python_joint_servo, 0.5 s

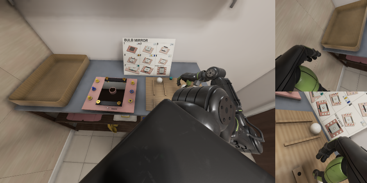R joints -48 25 70 112 75 -72 -32, 149 -571 93, 0 1 -100, 99 -17 0, 24, tips 15 27 125, 23 66 125, 7 66 126, -10 41 66, -22 39 59. L joints 114 62 -73 111 86 -97 48, 440 273 451, 0 0 -100, -100 0 0, 96, tips 15 12 123, 21 -106 124, 4 -106 125, -13 -107 122, -28 -104 102. Torso joints 462. Base. Head -44 55. Camera 72 -50 620, 41 -40 -82, -69 -72 0
right.servo_j([-0.841, 0.438, 1.230, 1.956, 1.303, -1.261, -0.551])
right.gripper.move(0.024)
right.move_thumb(0.015, 0.027, 0.125)
right.move_index(0.023, 0.066, 0.125)
right.move_middle(0.007, 0.066, 0.126)
right.move_ring(-0.010, 0.041, 0.066)
right.move_little(-0.022, 0.039, 0.059)
left.servo_j([1.992, 1.083, -1.282, 1.937, 1.506, -1.691, 0.836])
left.gripper.move(0.096)
left.move_thumb(0.015, 0.012, 0.123)
left.move_index(0.021, -0.106, 0.124)
left.move_middle(0.004, -0.106, 0.125)
left.move_ring(-0.013, -0.107, 0.122)
left.move_little(-0.028, -0.104, 0.102)
torso.move(0.462)
base.move(0.000, 0.000, 0.000)
head.move(-0.768, 0.961)

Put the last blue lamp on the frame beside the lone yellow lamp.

right.servo_j([-0.844, 0.395, 1.396, 1.673, 1.426, -1.359, -0.923])
right.move_index(0.023, 0.067, 0.125)
right.move_middle(0.007, 0.067, 0.126)
right.move_ring(-0.010, 0.040, 0.065)
right.move_little(-0.021, 0.039, 0.059)
left.servo_j([1.992, 1.082, -1.282, 1.936, 1.506, -1.692, 0.835])
head.move(-0.765, 0.961)
